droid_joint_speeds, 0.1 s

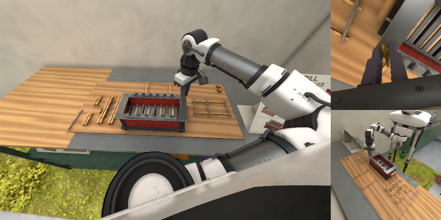R joints 94 106 -75 118 -69 95 1, 583 -214 162, 0 0 -100, -44 90 0, 13. Torso joints 613. Base. Head -16 53. Camera 241 -21 536, 58 -17 -80, -28 -96 0

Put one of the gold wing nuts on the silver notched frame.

[-0.11, -0.02, -0.09, -0.04, -0.06, -0.05, 0.04, 1.00, 0.000, 0.000, 0.000, 0.00, 0.00, 0.00]
